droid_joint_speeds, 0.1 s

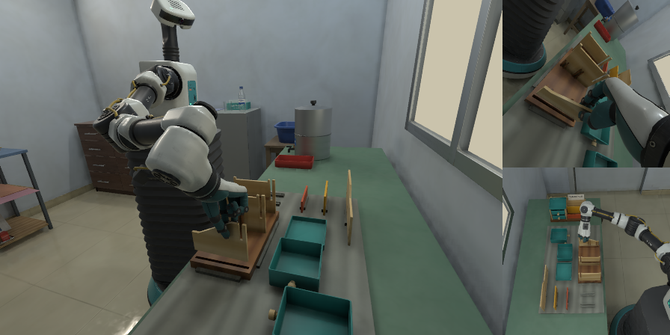R joints 24 68 61 102 -100 -104, 371 -593 122, 16 1 -99, 17 98 4, 1, tips 15 37 124, 23 53 126, 7 53 125, -10 38 59, -21 38 54. Torso joints 308. Base. Camera 508 -1025 411, -17 93 -32, 99 16 -5

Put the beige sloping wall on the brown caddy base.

[0.03, -0.03, -0.04, -0.04, -0.02, -0.02, 1.00, 0.000, 0.000, 0.000, 0.000, 0.000, 0.000, 0.000, 0.000, 0.000, 0.000, 0.000, 0.000, 0.000, 0.000, 0.000, 0.000, 0.000, 0.000, 0.00]
